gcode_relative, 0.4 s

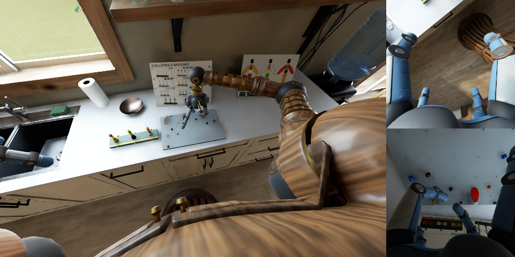R 620 -208 82, 0 0 -100, 79 62 0, 22, tips 0 -21 163, 146 0 158, 0 21 163, -144 0 159. L 265 360 484, 0 0 -100, 15 -99 0, 195, tips 0 110 179, 110 0 179, 0 -110 179, -110 0 179. Base. Camera 102 -20 749, 52 -17 -84, -30 -95 0

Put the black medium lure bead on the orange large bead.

T1 G91 G1 X-1.2 Y0.4 Z-11.6 A0.0 B0.0 C0.0 S22.0
